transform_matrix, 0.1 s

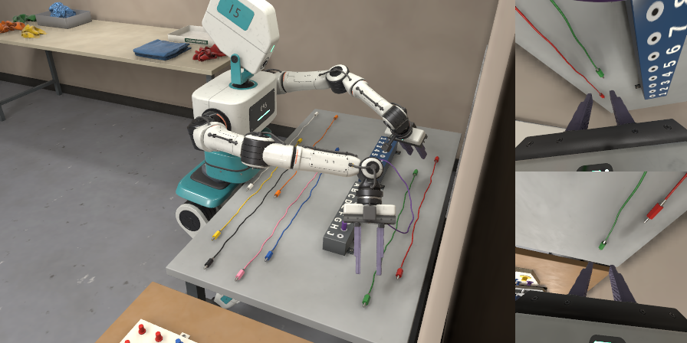R 665 -462 96, 23 -62 -75, 96 27 7, 40. L 665 207 96, 27 60 -75, -94 33 -8, 42. Base. Camera 817 -1352 923, -39 76 -52, 89 45 -2
right matrix: -0.155 0.961 0.229 0.665 0.736 0.267 -0.622 -0.462 -0.659 0.072 -0.749 0.096; gripper: 0.040
left matrix: -0.202 -0.941 0.273 0.665 -0.725 0.331 0.604 0.207 -0.659 -0.076 -0.749 0.096; gripper: 0.042
base: 0.000 0.000 0.000

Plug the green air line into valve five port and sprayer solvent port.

right matrix: -0.219 0.946 0.240 0.670 0.687 0.324 -0.651 -0.467 -0.693 0.022 -0.720 0.063
left matrix: -0.266 -0.920 0.290 0.670 -0.668 0.392 0.632 0.210 -0.695 -0.025 -0.719 0.063
